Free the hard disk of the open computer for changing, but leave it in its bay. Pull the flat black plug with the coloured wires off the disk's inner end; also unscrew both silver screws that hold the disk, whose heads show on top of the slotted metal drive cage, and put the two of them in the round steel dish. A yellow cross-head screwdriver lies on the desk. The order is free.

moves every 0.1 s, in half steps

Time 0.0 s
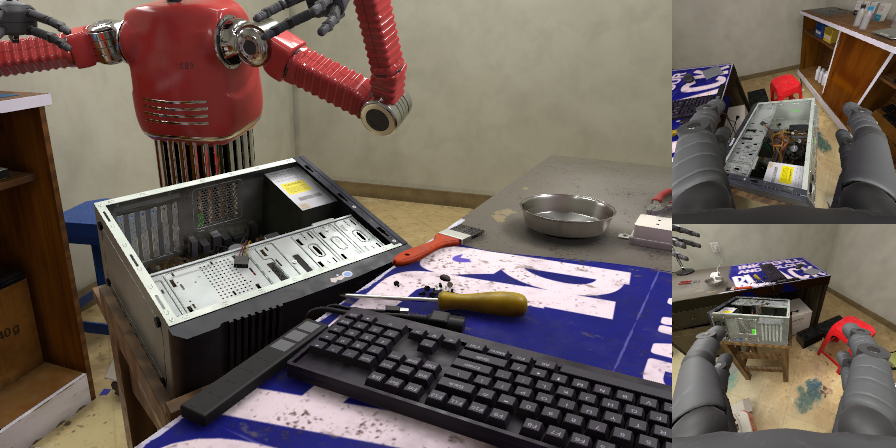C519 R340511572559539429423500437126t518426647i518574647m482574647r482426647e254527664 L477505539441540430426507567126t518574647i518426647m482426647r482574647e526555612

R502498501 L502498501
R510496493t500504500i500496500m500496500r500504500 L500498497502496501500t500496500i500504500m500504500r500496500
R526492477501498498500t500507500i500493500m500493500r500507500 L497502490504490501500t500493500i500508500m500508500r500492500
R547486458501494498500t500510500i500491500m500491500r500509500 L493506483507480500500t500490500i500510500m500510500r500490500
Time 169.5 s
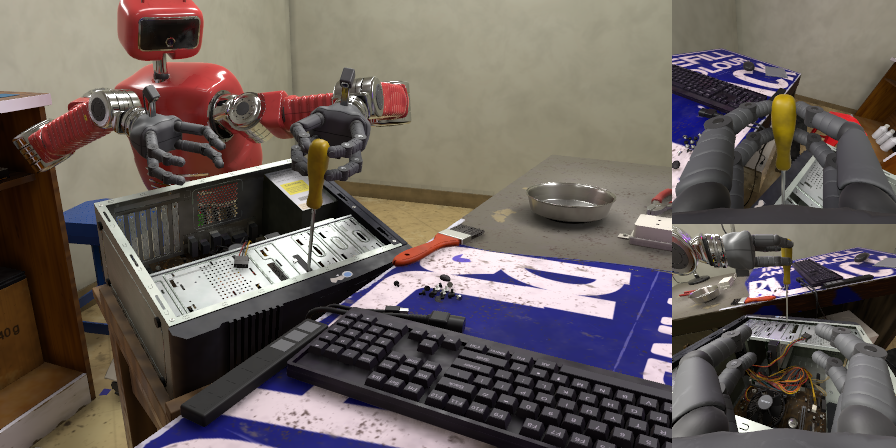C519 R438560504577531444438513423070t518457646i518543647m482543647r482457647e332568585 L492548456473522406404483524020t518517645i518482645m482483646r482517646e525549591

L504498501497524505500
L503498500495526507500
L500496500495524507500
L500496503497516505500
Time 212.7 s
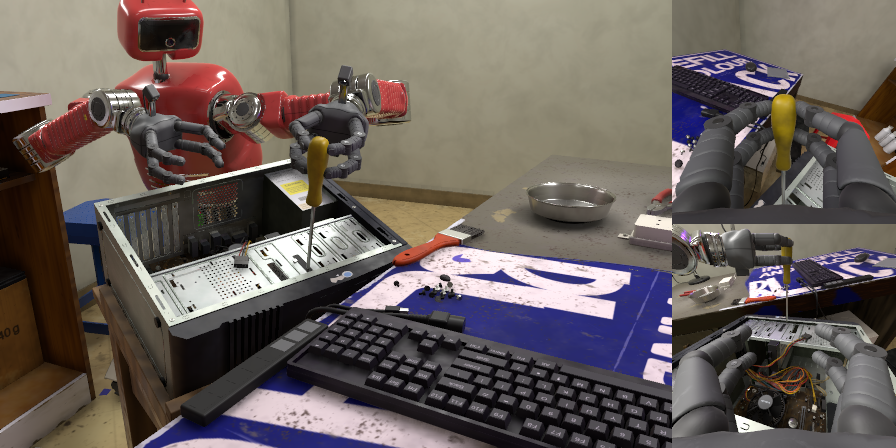C519 R438559504577531444438513423070t518457646i518543647m482543647r482457647e332568585 L492548457474522406404484522020t519517645i518482645m482483646r482517645e525549591

L506498499497524508500
L503498500495524507500
L500498500497524505500
L502496501497520505500
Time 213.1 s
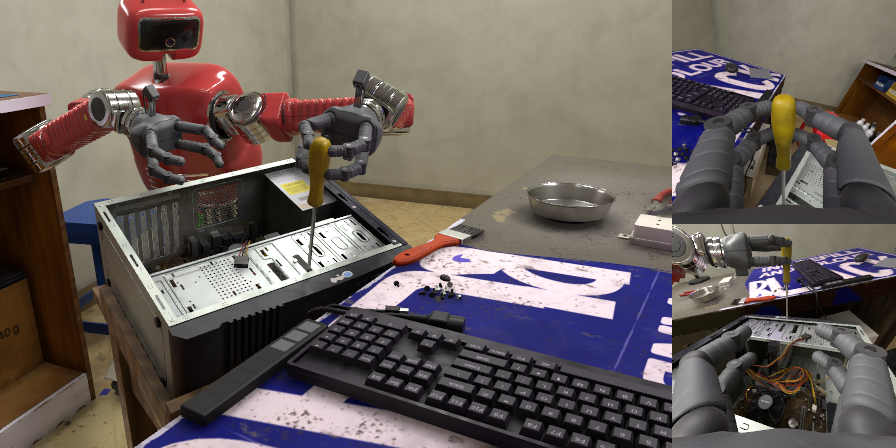C519 R438560504577531444438513423070t518457646i518543647m482543647r482457647e332568585 L493548456458518411410480538020t519517645i518482645m482483646r482517645e525554589

L500500500498512503500
hold
hold
hold
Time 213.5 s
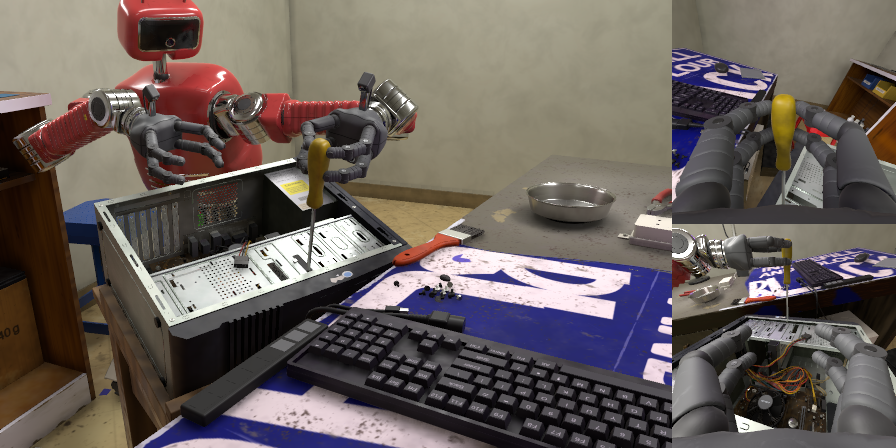C519 R438560504577531444438513423070t518457646i518543647m482543647r482457647e332568585 L493549456453517413412479543020t519517645i518482645m482483646r482517645e524556588

L500500503
L499504504
L499506504501494498500
L499504504502490497500
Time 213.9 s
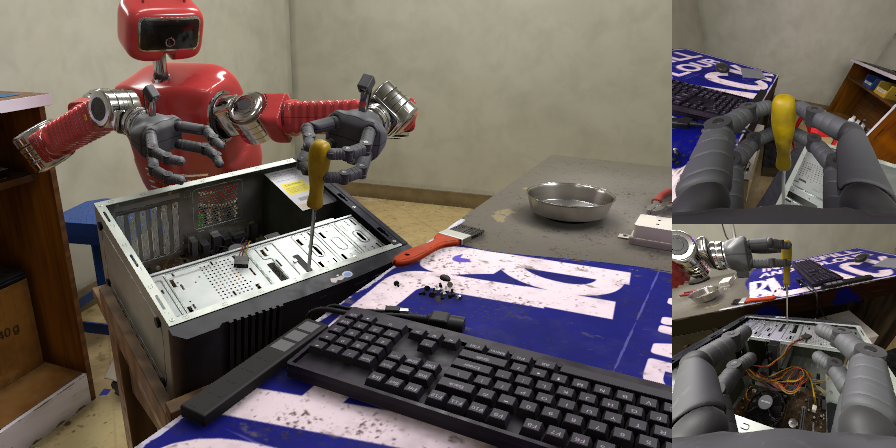C519 R438559504577531444438513423070t518457646i518543647m482543647r482457647e332568585 L493549457455517412412479542020t519517645i518482645m482483646r482517645e525555589

L498506503503484495500
L498506503505480493500
L495506504505480493500
L495506504505480493500e499460509
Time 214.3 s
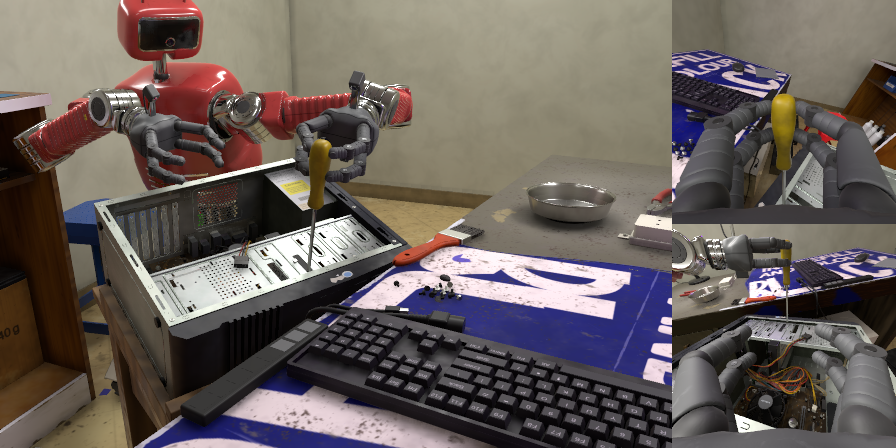C519 R438559504577531444438513423070t518457646i518543647m482543647r482457647e332568585 L493549457467519408406482530020t519517645i518482645m482484646r482517645e526550591

L493506503505480493500e497462508
L493506503505480493500e496474502
L493506503505478493500
L494508501506472492500
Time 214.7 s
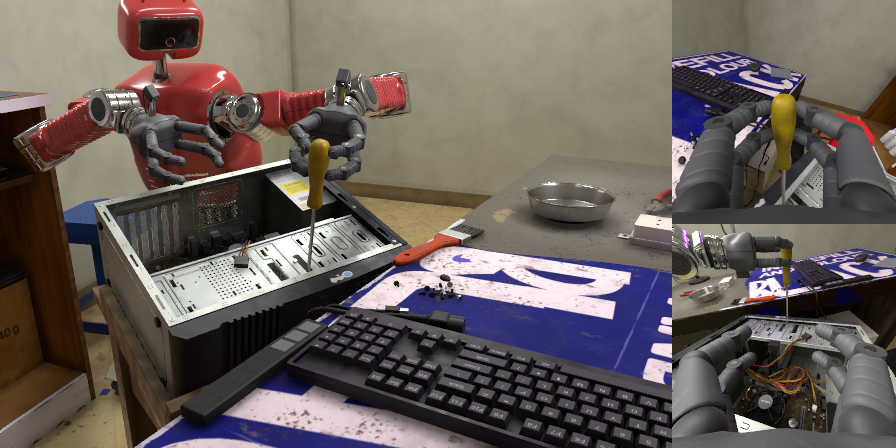C519 R438560504577531444438513423070t518457646i518543647m482543647r482457647e332568585 L492549457482522404402486515020t519517645i518482645m482483646r482517645e525544592

L494506501506468492500
L496506499506464492500
L497506500506462492500e473616434
L500508500507456490500
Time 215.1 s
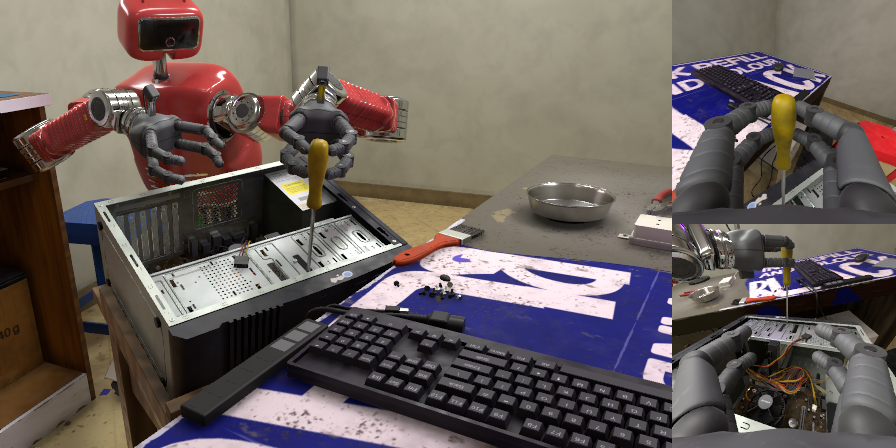C519 R438559504577531444438513423070t518457646i518543647m482543647r482457647e332568585 L492549457506526404401492492020t519517645i518482645m482484646r482517645e523560584

L493506500507450487500
L491506499507450487500
L490506500507462490500
L494504501505476493500e464512464
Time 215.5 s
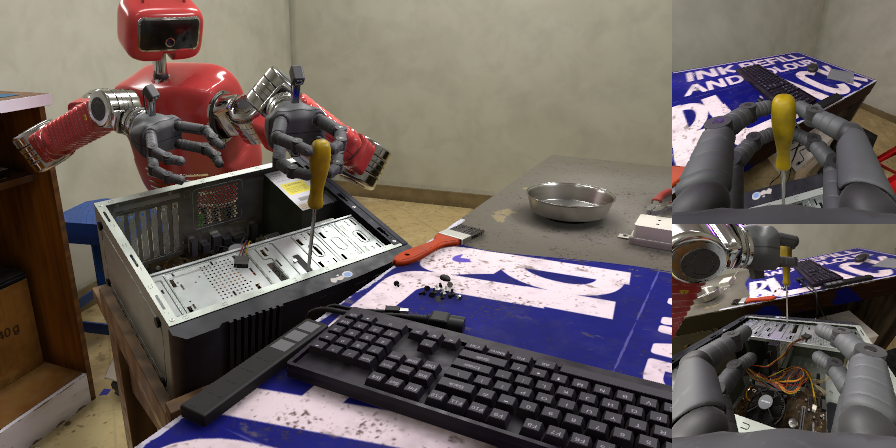C519 R438559504577531444438513423070t518457646i518543647m482543647r482457647e332568585 L492549457537527411408500462020t519517645i518482645m482483646r482517645e509576567

L497506500502488497500
hold
hold
L500498500
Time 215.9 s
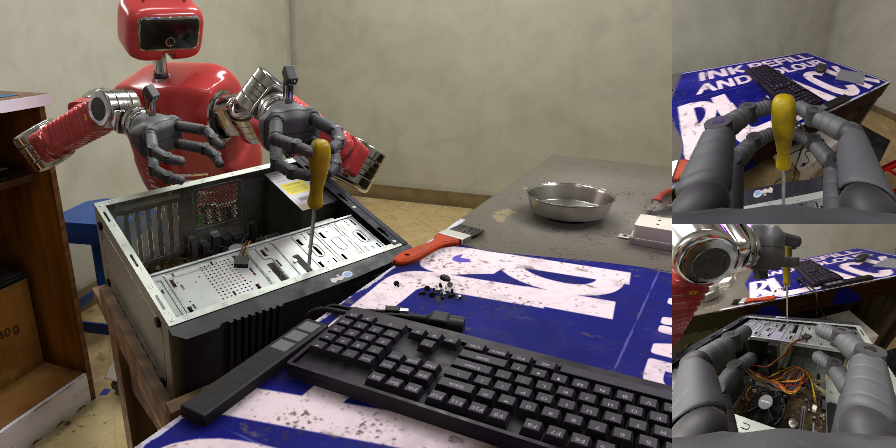C519 R438559504577531444438513423070t518457646i518543647m482543647r482457647e332568585 L492549457542527413410502457020t519517645i518482645m482483646r482517645e507576565

L501494498502502501500
L506492499498522506500
L508492503495542511500
L511490508492554514500
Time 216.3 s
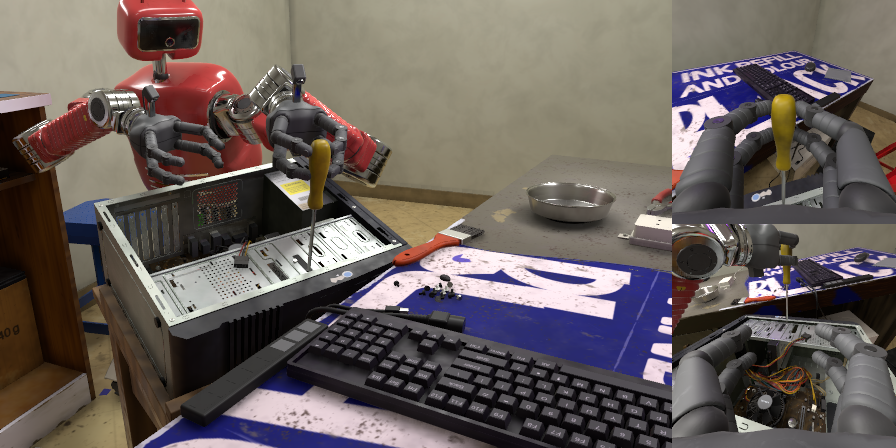C519 R438560504577531444438513423070t518457646i518543647m482543647r482457647e332568585 L492549456528528408404498471020t519517645i518482645m482484646r482517645e513573571

L504490508493546513500
L502490504495536511500
L500494503497528508500
L503496502497526508500e518434540
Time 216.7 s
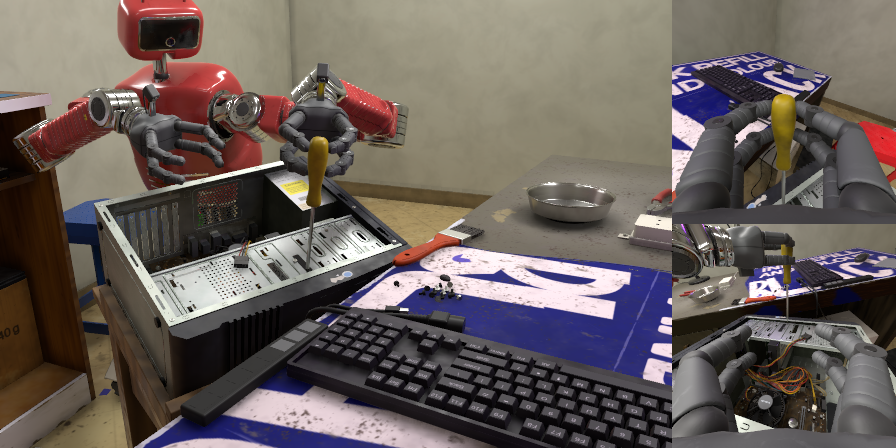C519 R438560504577531444438513423070t518457646i518543647m482543647r482457647e332568585 L492548456500525403401490497020t519517645i518482645m482483646r482517645e523557585

L505496503497526508500
L506496502497526508500
L506498502498524506500
L504496501498524506500e503492510
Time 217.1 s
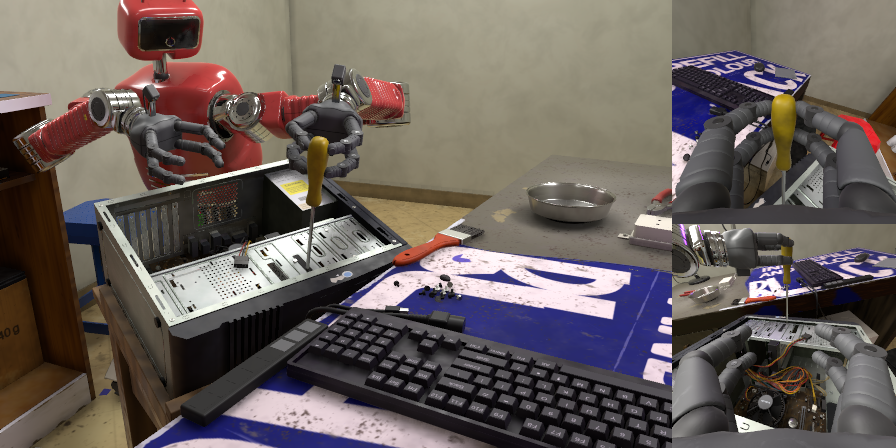C519 R438559504577531444438513423070t518457646i518543647m482543647r482457647e332568585 L492548457482523404402486515020t519517645i518482645m482483646r482517645e525549591

L504498501497524508500
L506498499497524508500
L506498499495524507500
L503498500497524505500
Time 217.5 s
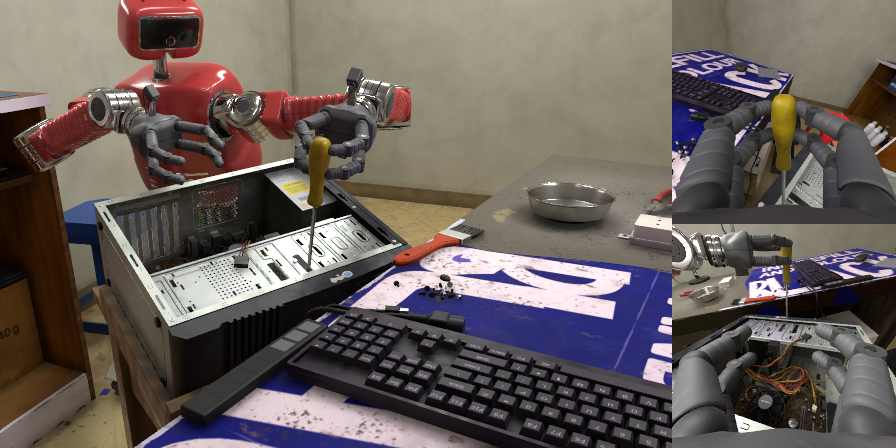C519 R438560504577531444438513423070t518457646i518543647m482543647r482457647e332567585 L493548456465520408407481531020t519517645i518482645m482483646r482517645e525552590

L503498500497524505500
L502498501497520505500
hold
L499498502
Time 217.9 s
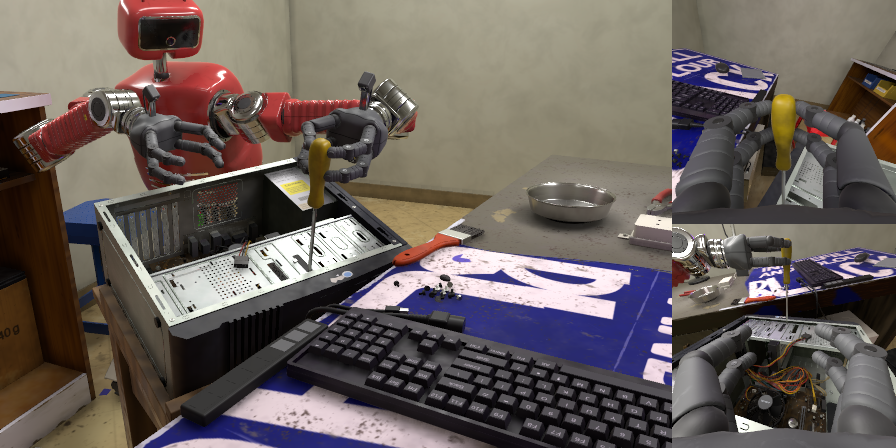C519 R438560504577531444438513423070t518457646i518543647m482543647r482457647e332567585 L493548456453517413412479543020t519517645i518482645m482483646r482517645e525556588

hold
hold
hold
hold
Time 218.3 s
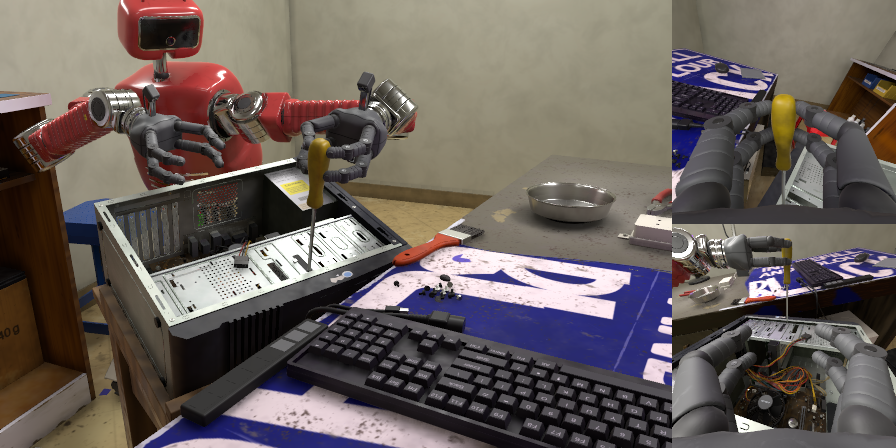C519 R438560504577531444438513423070t518457646i518543647m482543647r482457647e332567585 L493548456453517413412479543020t519517645i518482645m482483646r482517645e524556588

L500496503
L498498503
L498500503
L499504504
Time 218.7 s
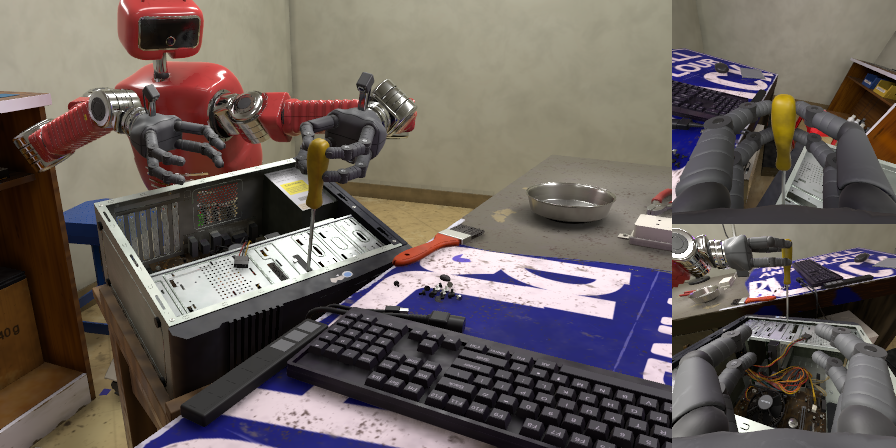C519 R438560504577531444438513423070t518457646i518543647m482543647r482457647e332567585 L492549456453517413412479543020t519517645i518482645m482483646r482517645e525555588

L499504504501496498500
L499504504502490497500
L499506502503484495500i501537479m501538478r501463479
L498506503503482495500
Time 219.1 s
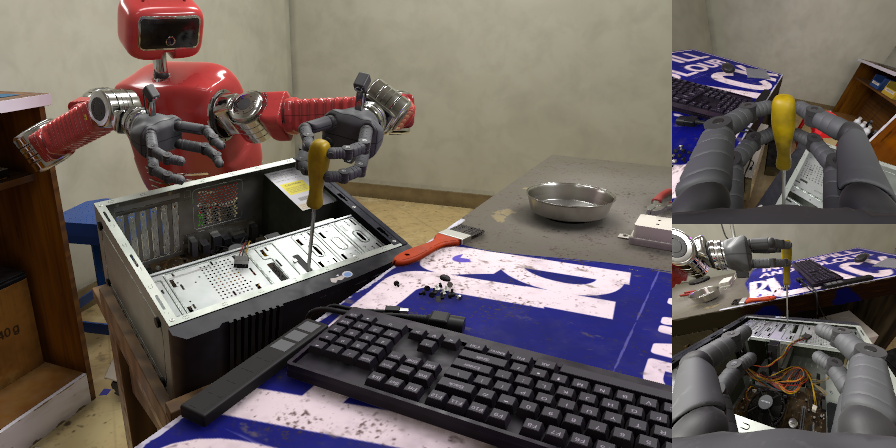C519 R438559504577531444438513423070t518457646i518543647m482543647r482457647e332567585 L493549457459518410409481537020t519517645i518482645m482484646r482517645e525553590

L498506503505482496500
L498506503503482495500e498452513
L499506502503482495500e493440510
L493504503505482493500e490438507
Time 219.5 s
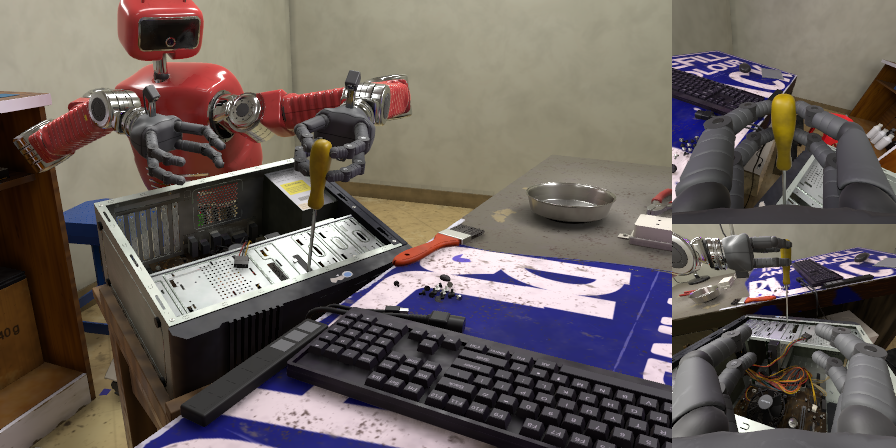C519 R438560504577531444438513423070t518457646i518543647m482543647r482457647e332568585 L493549457472520406405483525020t519517645i518482645m482484646r482517645e525544592

L490506503506484495500
L490506503505482493500e491468499
L493508503505476493500e498510489
L494508501506468492500e501540478
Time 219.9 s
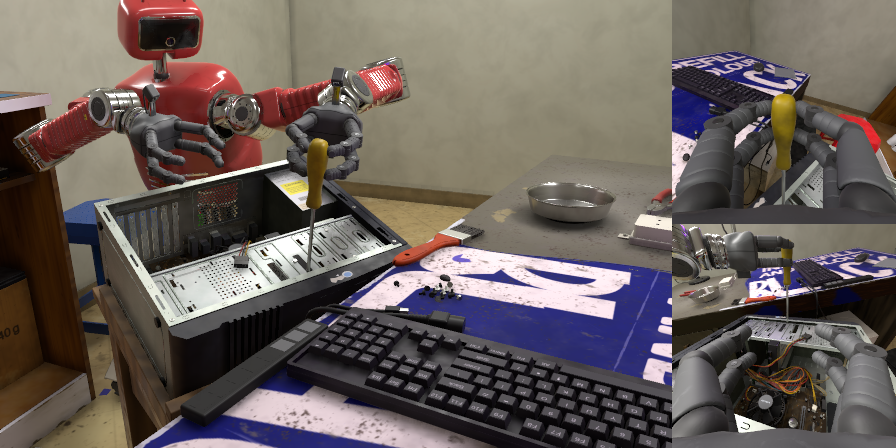C519 R438559504577531444438513423070t518457646i518543647m482543647r482457647e332568585 L492549457486523404401487511020t519517645i518482645m482483646r482517645e524538592

L497506500506464492500e495532472
L499506502506462492500e485498470
L499506502506460492500e472456470
L497506500507458490500e453414466
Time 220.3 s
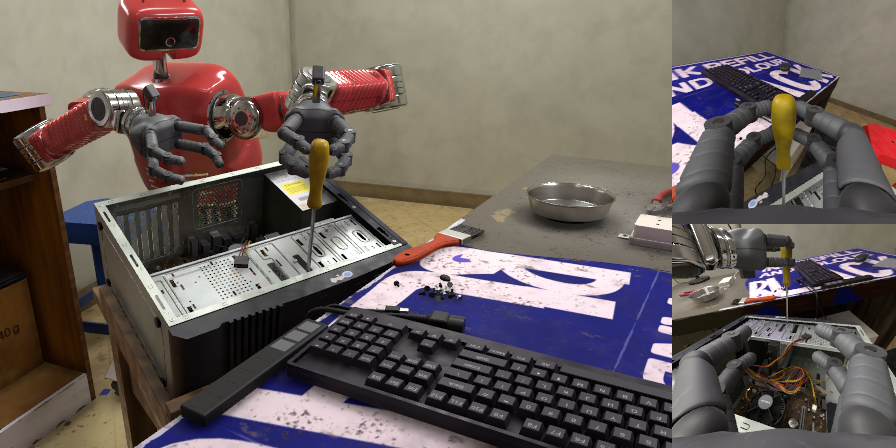C519 R438559504577531444438513423070t518457646i518543647m482543647r482457647e332568585 L492549457512526404401493485020t519517645i518482645m482484646r482517645e521538587

L493504500505456489500e433394459
L492504501505460489500
L493504500505470493500
L497506500504482498500
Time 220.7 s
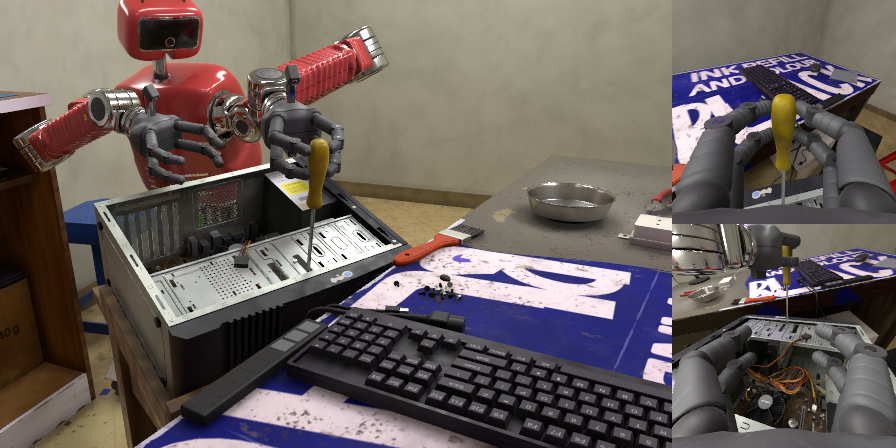C519 R438560504577531444438513423070t518457646i518543647m482543647r482457647e332568585 L491549457539527412408501460020t519517645i518482645m482483646r482517645e509521579

hold
hold
hold
L503498500
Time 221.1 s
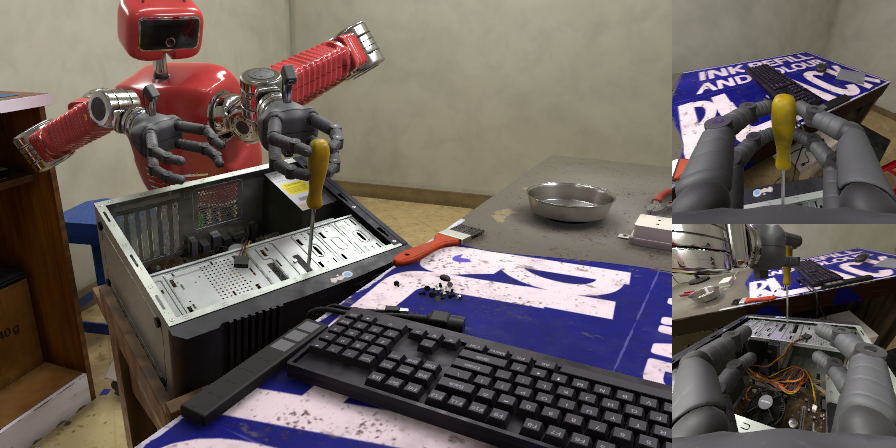C519 R438559504577531444438513423070t518457646i518543647m482543647r482457647e332568585 L491549457542528413410502457020t519517645i518482645m482483646r482517645e507520578

L504494498502502501500
L506490502498518506500
L508490506495536511500
L510492507493546513500
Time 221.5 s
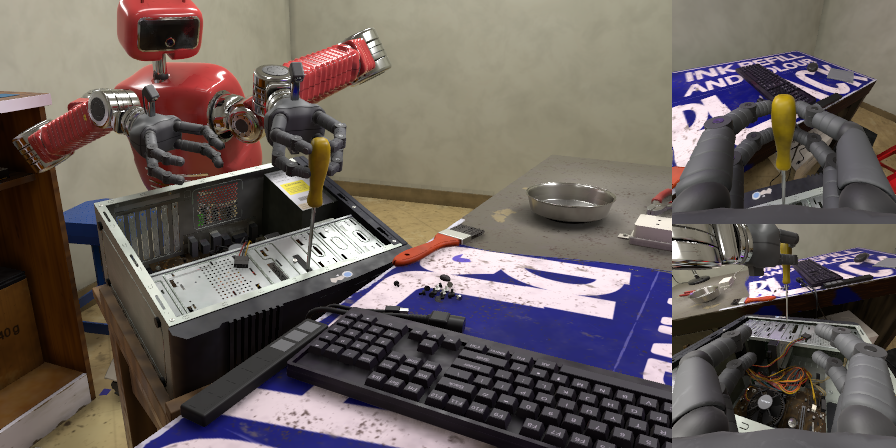C519 R438559504577531444438513423070t518457646i518543647m482543647r482457647e332568585 L492548457530528409405498468020t519517645i518482645m482484646r482517645e513525583

L505494503493546513500
L502494501494536508500
L502496501495526507500
L503498502498520506500
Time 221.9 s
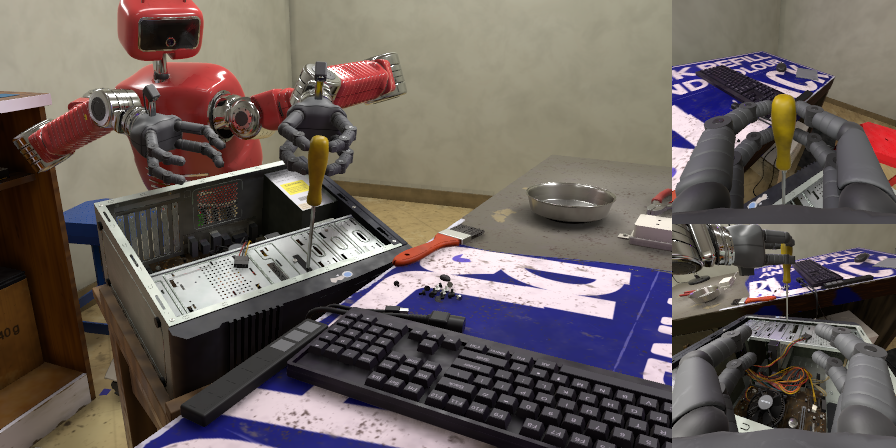C519 R438559504577531444438513423070t518457646i518543647m482543647r482457647e332568585 L492548456503526403401491494020t519517645i518482645m482484646r482517645e521535589

L503498502498518506500
L503496502498520506500e503492512
L503498502498520506500
L504500501498520506500e485450511
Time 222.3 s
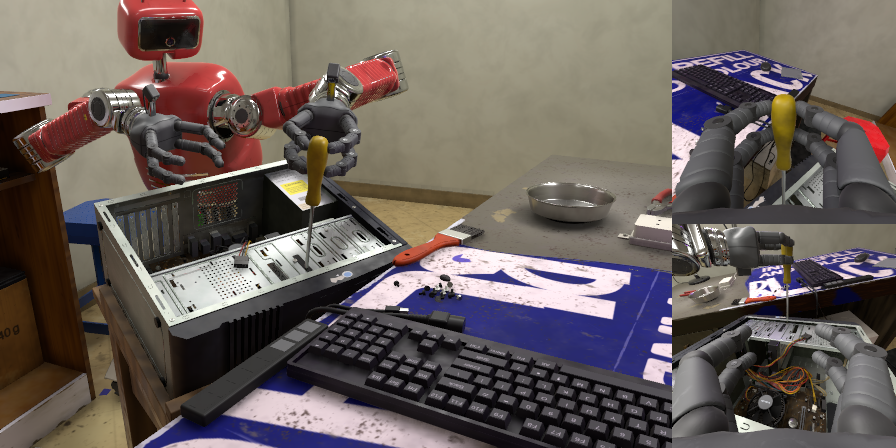C519 R438559504577531444438513423070t518457646i518543647m482543647r482457647e332568585 L492548457488524404401487509020t519517645i518482645m482484646r482517645e522533592

L504498501497520505500
L506498502497520505500e433380494
L507492500495522507500
L503494500494534508500i501537479m501538478r501463479
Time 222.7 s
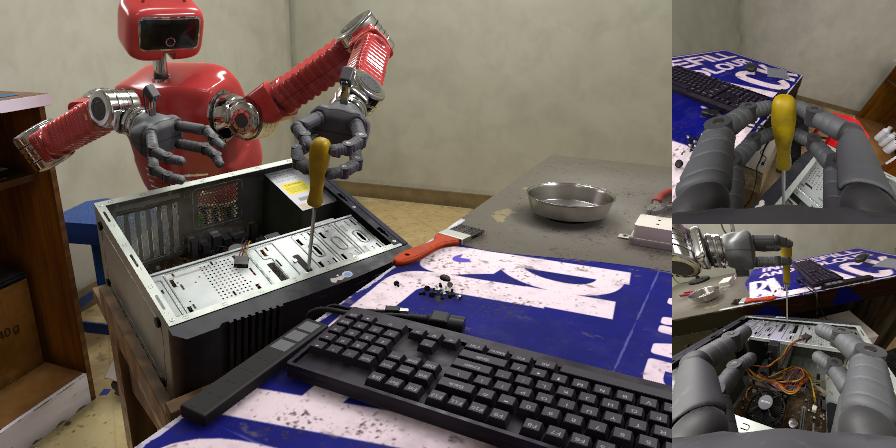C519 R438559504577531444438513423070t518457646i518543647m482543647r482457647e332568585 L493548456474521406404483523020t519517645i518482645m482484646r482517645e511513591

L504498498495542511500i501537479m501538478r501463479e471496457
L504504501499532509500i501537479m501538478r501463479
L503502502499516504500i501537479m501538478r501463479
Li501537479m501538478r501463479
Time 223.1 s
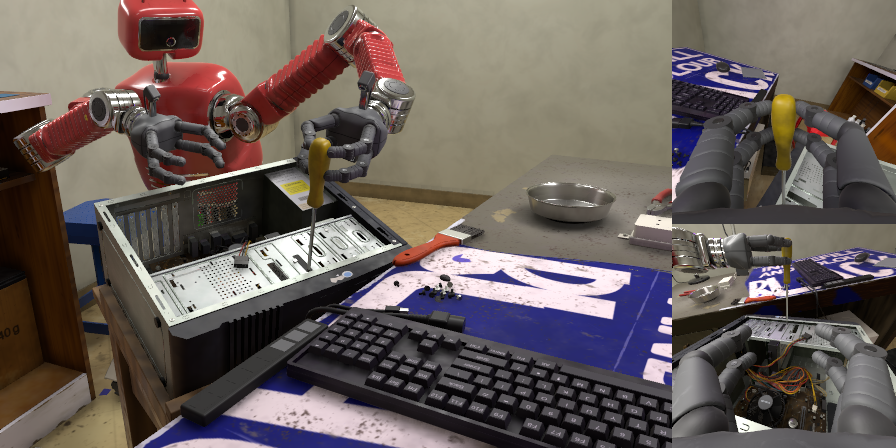C519 R438560504577531444438513423070t518457646i518543647m482543647r482457647e332568585 L493548456453517413412479543020t519517645i518482645m482484646r482517645e507513585

Li501537479m501538478r501463479
L502498501i501537479m501538478r501463479
Li501537479m501538478r501463479
Li501537479m501538478r501463479
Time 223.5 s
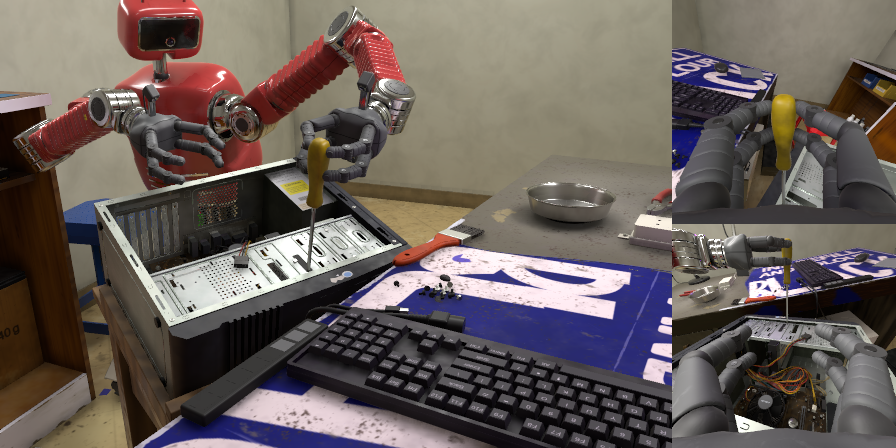C519 R438559504577531444438513423070t518457646i518543647m482543647r482457647e332568585 L493548456453517413412479543020t519517645i518482645m482484646r482517645e507513584

Li501537479m501538478r501463479
L499496502i501537479m501538477r501463479
L499500502i501537479m501538477r501463479
L499504502i501537479m501538478r501463479
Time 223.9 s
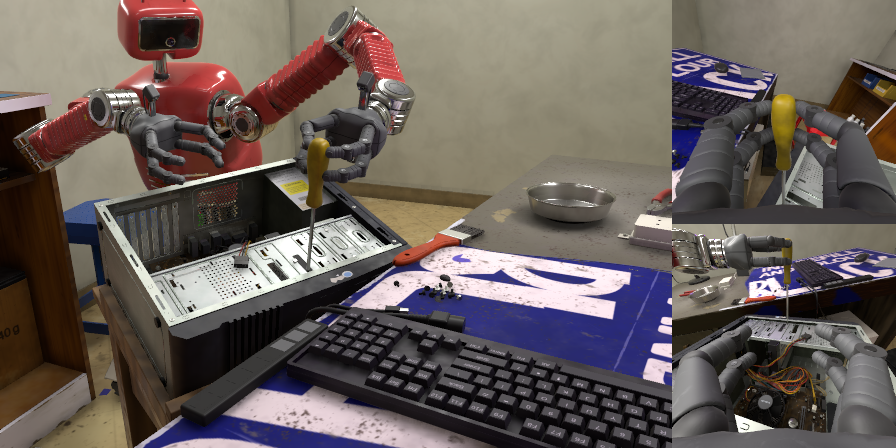C519 R438560504577531444438513423070t518457646i518543647m482543647r482457647e332568585 L492549456453517413412479543020t519517645i518482645m482484646r482517645e507513584

L499504504500496500500i501537479m501538478r501463479
L499504504501490498500i501537479m501538477r501463479
L498504503502486497500i501537479m501538477r501463479
L498504503503482495500i501537479m501538477r501463479
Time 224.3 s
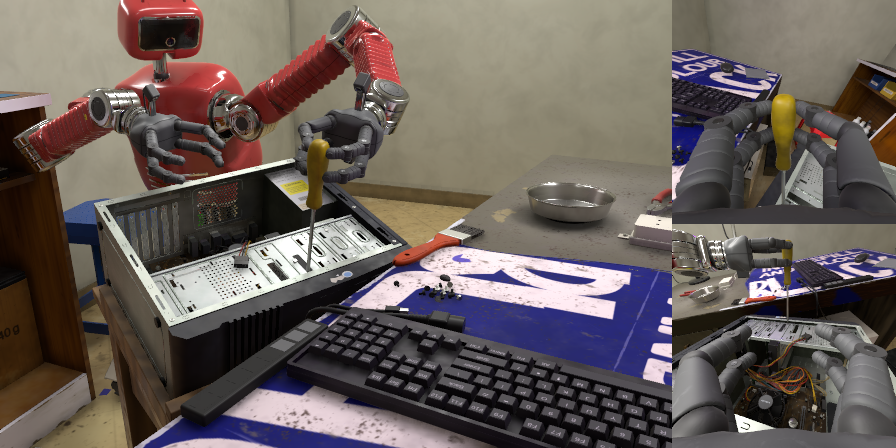C519 R438559504577531444438513423070t518457646i518543647m482543647r482457647e332568585 L492549456458518411410480538020t519517645i518482645m482483646r482517645e508513586

L498504503503480495500i501537479m501538477r501463479
L499504504503478495500i501537479m501538478r501463479
L499504502503478495500i501537479m501538477r501463479
L499508504505478493500i501537479m501538477r501463479
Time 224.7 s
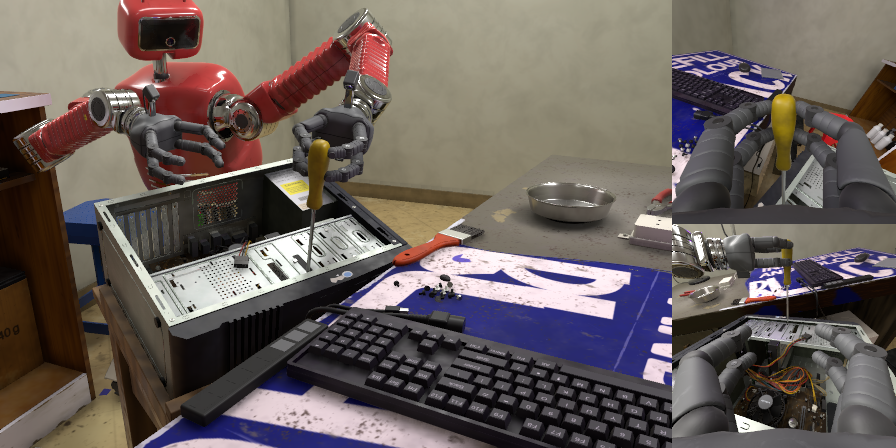C519 R438559504577531444438513423070t518457646i518543647m482543647r482457647e332568585 L492549456473520406404483524020t519517645i518482645m482484646r482517645e512515591

L499508504505480493500i502537479m501538477r502463479
L493508503505478493500i502537479m501538478r502463479
L491506499506472492500i502537479m502538478r502463479
L493506500506464492500i502537479m502538477r502463479e509578470
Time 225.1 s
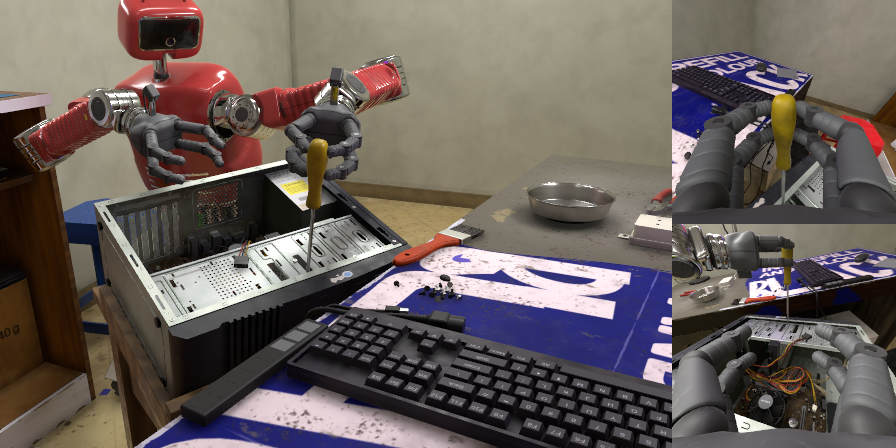C519 R438560504577531444438513423070t518457646i518543647m482543647r482457647e332568585 L492549456489524403401488508020t519517645i518482645m482483646r482517645e523539591

L496506502506462492500i502537479m502538477r502463479e493532468
L498506503506462492500i502537479m502538477r502463479e482488470
L499506502507458490500i502537479m502538477r502463479e463434469
L494504501507456487500i502537479m502538477r502463479e441394463
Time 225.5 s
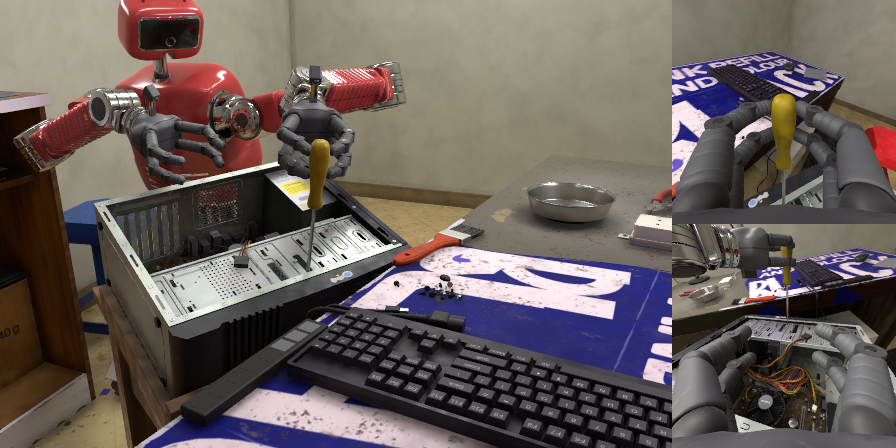C519 R438560504577531444438513423070t518457646i518543647m482543647r482457647e332568585 L492549457517527405402494481020t519517645i518482645m482484646r482517646e520536585

L491504499505458489500t499474486i502537479m502537478r502463479
L493504500506466492500i502537479m502537478r502463479
L497506500503476495500i502537479m502538477r502463479
Li502537479m502538477r502463479
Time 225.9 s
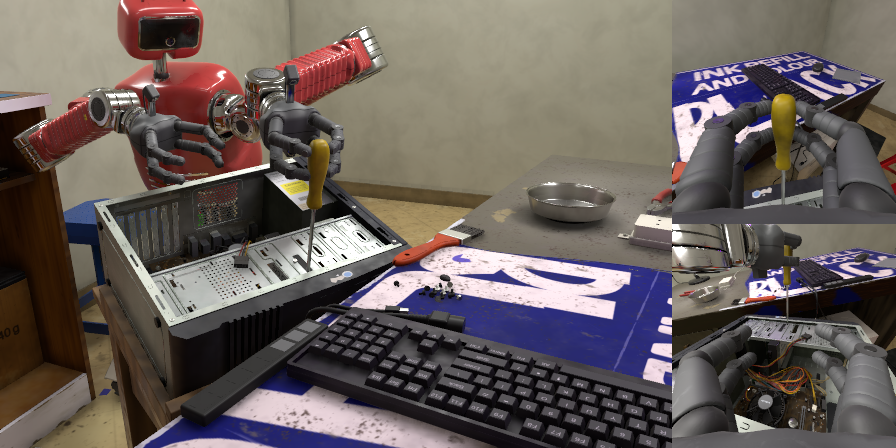C519 R438559504577531444438513423070t518457646i518543647m482543647r482457647e332568585 L491549456540528413409502458020t519517645i518482645m482483646r482517645e508521578

L500506503i502537479m502538477r502463479
Li502537479m502538477r502463479
Li502537479m502538477r502463479
L502504501i502537479m502538477r502463479
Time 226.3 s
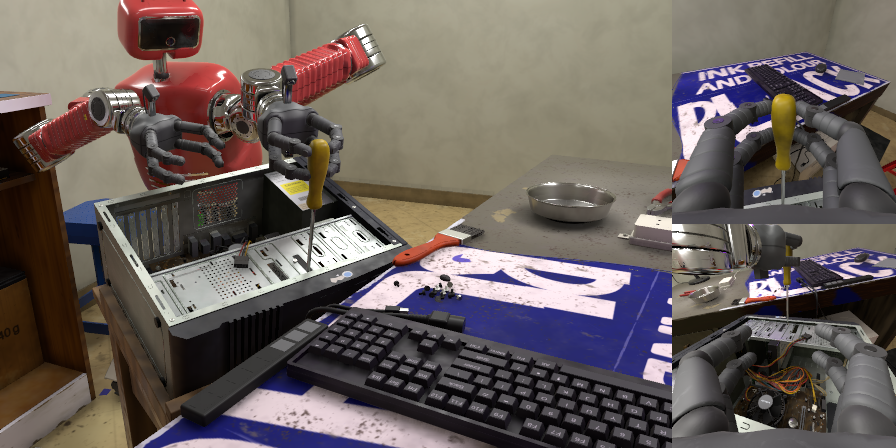C519 R438559504577531444438513423070t518457646i518543647m482543647r482457647e332568585 L491549456542527413410502457020t519517645i518482645m482483646r482517645e508521578

L502498501i502537479m502538477r502463479
L503492500502504501500i502537479m502538477r502463479
L506490502498518506500i502537479m502538477r502463479
L508490506495534511500i502537479m502538477r502463479
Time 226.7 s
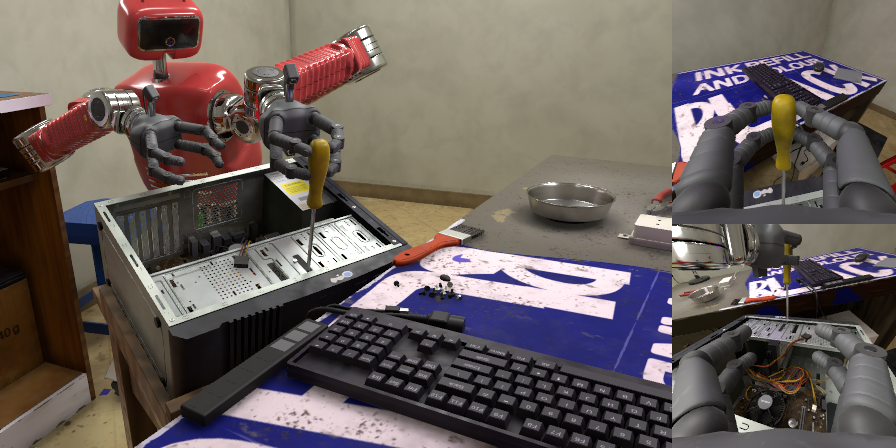C519 R438560504577531444438513423070t518457646i518543647m482543647r482457647e332568585 L492548456537528412408501461020t518517645i518482645m482484646r482517646e510523580

L507494507493544513500i502537479m502538477r502463479
L502494504495544511500i502537479m502538477r502463479
L502494501494534508500i502537479m502538477r502463479
L503494502495524507500i502537479m502538477r502463479
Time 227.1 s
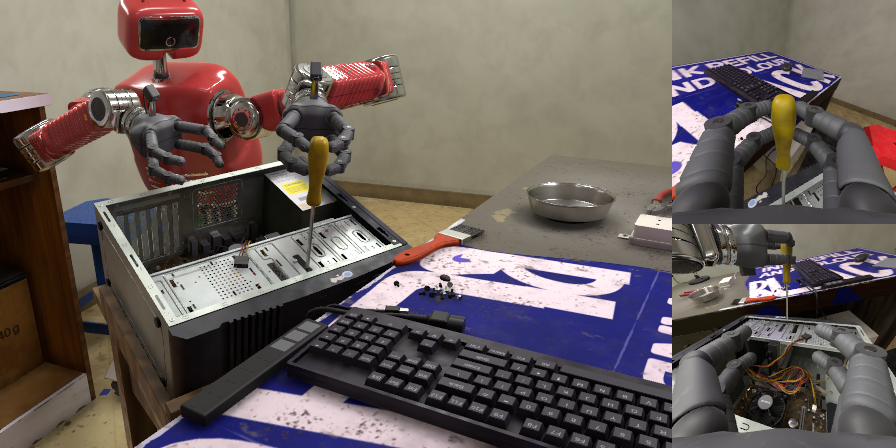C519 R438559504577531444438513423070t518457646i518543647m482543647r482457647e332567585 L492547457508526404401492489020t518517645i518482645m482484646r482517646e521537588

L503498502498518506500i502537479m502538477r502463479e507500515
L503498502499518504500i502537479m502538477r502463479
L504496501498518503500i502537479m502538477r502463479e503494512
L502498501497518505500i502537479m502538477r502463479
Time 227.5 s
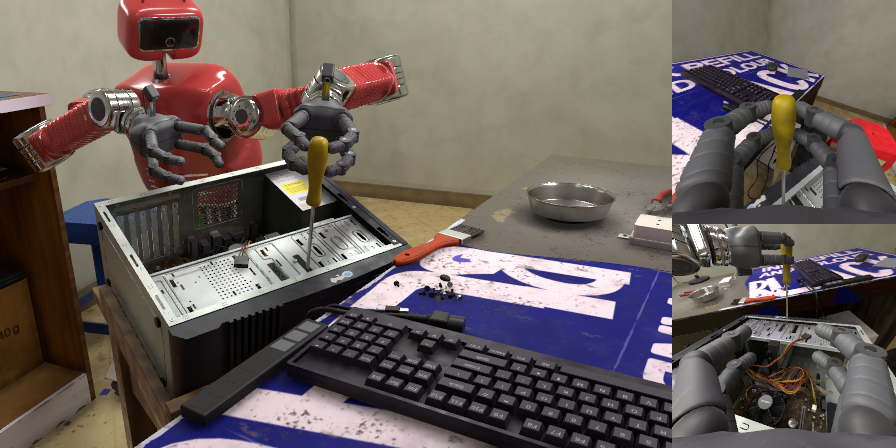C519 R438559504577531444438513423070t518457646i518543647m482543647r482457647e332568585 L492548457495525403401489503020t518517645i518482645m482484646r482517646e522536591

L502498501498518506500i502537479m502538477r502463479
L503498502499518504500i502537479m502538477r502463479
L506496502497518505500i502537479m502538477r502463479e465410507
L509500501497516505500i502537479m502538477r502463479e433376494
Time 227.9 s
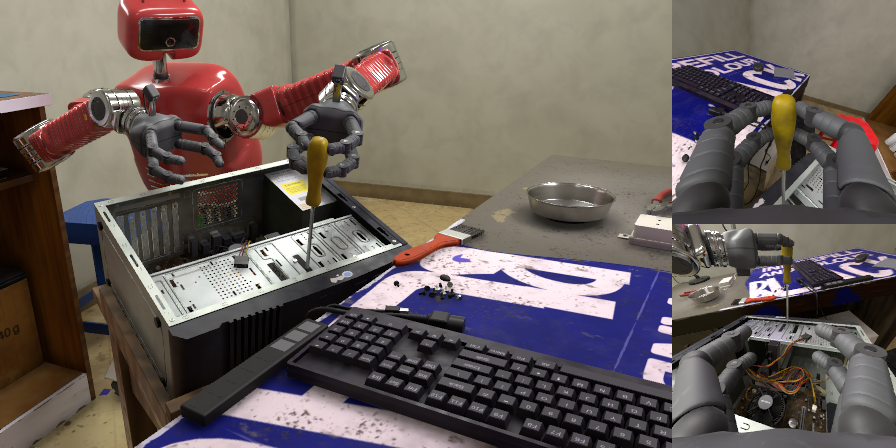C519 R438559504577531444438513423070t518457646i518543647m482543647r482457647e332568585 L492548456481523404402485515020t518517645i518482645m482484646r482517646e519526593

L504496501495520507500i502537479m502538477r502463479e407370475
L504490498494532508500i502537479m502538477r502463479e423424460
L504498498496544512500i502537479m502538477r502463479e465492453
L504506501499536509500i502537479m502538477r502463479
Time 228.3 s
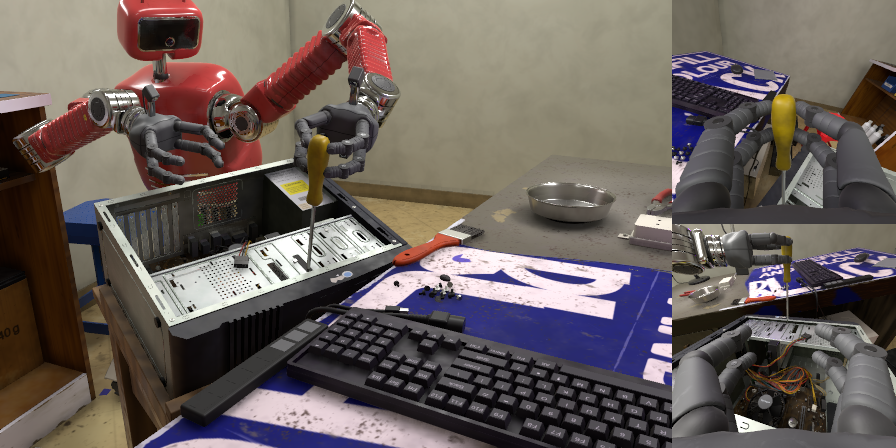C519 R438560504577531444438513423070t518457646i518543647m482543647r482457647e332568585 L493548456460518410409481536020t518517645i518482645m482484646r482517646e506510586

L502502504i502537479m502538477r502463479
L498496503499504502500i502537479m502538477r502463479
Li502537479m502538477r502463479
Li502537479m502538477r502463479
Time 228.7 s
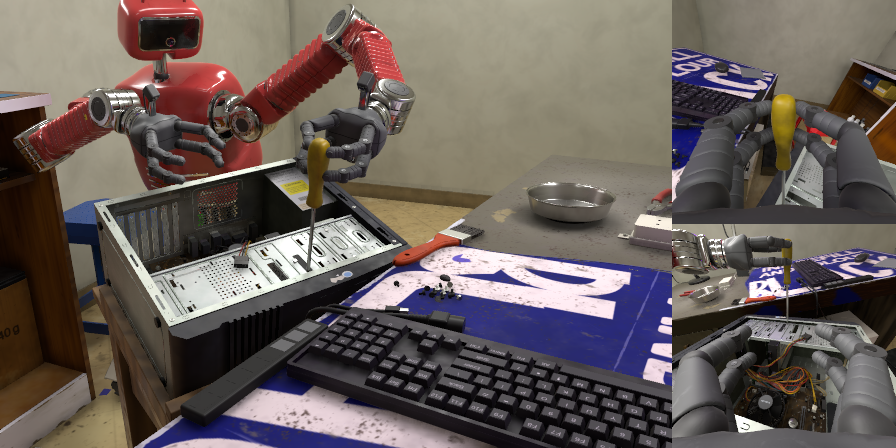C519 R438559504577531444438513423070t518457646i518543647m482543647r482457647e332568585 L493549456453517413412479543020t518517645i518482645m482483646r482517646e506512584

Li502537479m502538477r502463479
Li502537479m502538477r502463479
L502498501i502537479m502538477r502463479
L500502503i502537479m502538477r502463479
